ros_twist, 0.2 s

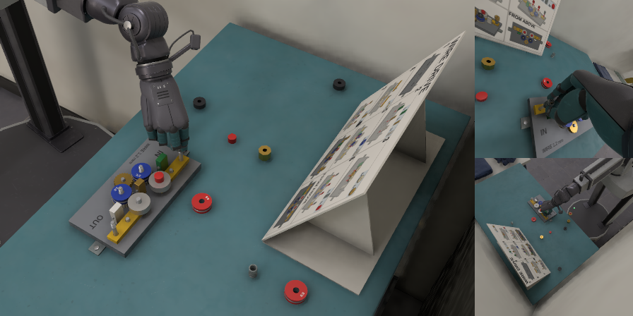R 668 38 79, 0 0 -100, 86 -51 0, 5, tips 15 37 122, 23 61 123, 6 52 121, -8 29 68, -17 30 61. Base. Camera 1211 -422 890, -41 48 -77, 75 66 1

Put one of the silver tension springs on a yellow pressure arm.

twist: {linear: {x: 0.000, y: 0.000, z: -0.021}, angular: {x: 0.00, y: 0.00, z: 0.00}}
gripper: {position: 0.000}
thumb: {thumb_x: 0.000, thumb_y: 0.000, thumb_z: 0.000}
index: {index_x: 0.000, index_y: 0.000, index_z: 0.000}
middle: {middle_x: 0.000, middle_y: 0.000, middle_z: 0.000}
ring: {ring_x: 0.000, ring_y: 0.000, ring_z: 0.000}
little: {little_x: 0.000, little_y: 0.000, little_z: 0.000}
cmd_vel: {linear: {x: 0.000, y: 0.000}, angular: {z: 0.00}}
